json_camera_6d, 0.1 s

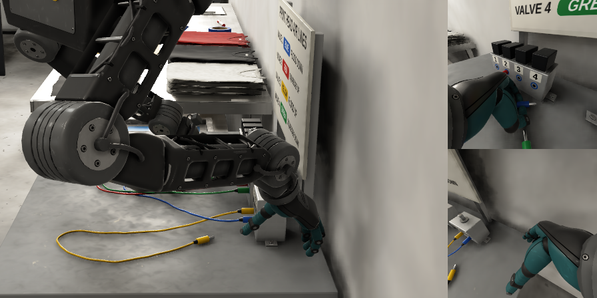R 94 151 1316, -36 66 66, 93 19 32, 96, tips 15 -12 123, 21 106 124, 4 106 125, -13 107 122. L 14 69 1880, 44 90 -1, -54 26 -80, 3, tips 18 -33 106, 19 -58 107, 6 -43 74, -10 -40 65. Base. Camera 666, 2 -95 -32
{"right": {"position": [0.094, 0.151, 1.316], "rotation": [-0.090, -0.725, 0.683, 0.929, 0.186, 0.320], "gripper": 0.096, "thumb": [0.015, -0.012, 0.123], "index": [0.021, 0.106, 0.124], "middle": [0.004, 0.106, 0.125], "ring": [-0.013, 0.107, 0.122]}, "left": {"position": [0.014, 0.069, 1.880], "rotation": [0.715, -0.358, -0.600, -0.540, 0.262, -0.800], "gripper": 0.003, "thumb": [0.018, -0.033, 0.106], "index": [0.019, -0.058, 0.107], "middle": [0.006, -0.043, 0.074], "ring": [-0.010, -0.040, 0.065]}, "base": [0.000, 0.000, 0.000]}

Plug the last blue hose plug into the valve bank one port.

{"right": {"position": [0.094, 0.151, 1.316], "rotation": [-0.090, -0.725, 0.683, 0.929, 0.186, 0.320], "gripper": 0.096, "thumb": [0.015, -0.012, 0.123], "index": [0.021, 0.106, 0.124], "middle": [0.004, 0.106, 0.125], "ring": [-0.013, 0.107, 0.122]}, "left": {"position": [0.014, 0.069, 1.880], "rotation": [0.714, -0.361, -0.600, -0.540, 0.261, -0.800], "gripper": 0.000, "thumb": [0.020, -0.050, 0.097], "index": [0.022, -0.042, 0.097], "middle": [0.006, -0.043, 0.071], "ring": [-0.010, -0.040, 0.062]}, "base": [0.000, 0.000, 0.000]}
